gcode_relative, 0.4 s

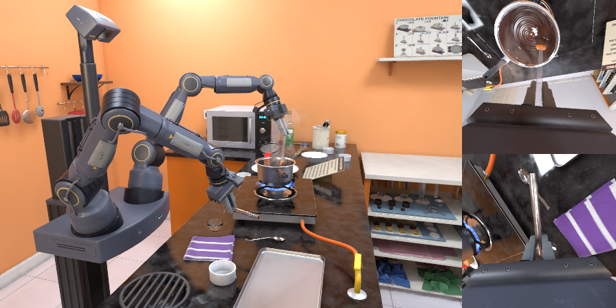R 477 34 974, 16 39 -91, -35 -84 -42, 12. L 600 402 1175, 44 -17 -88, 36 93 0, 11. Base. Camera 814 -1003 1430, -30 92 -24, 95 30 -1

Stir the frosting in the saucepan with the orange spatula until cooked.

T1 G91 G1 X0.0 Y0.0 Z0.0 A0.0 B0.0 C0.0 S0.0
T2 G91 G1 X-56.9 Y-5.0 Z-0.3 A0.0 B0.0 C0.0 S0.2
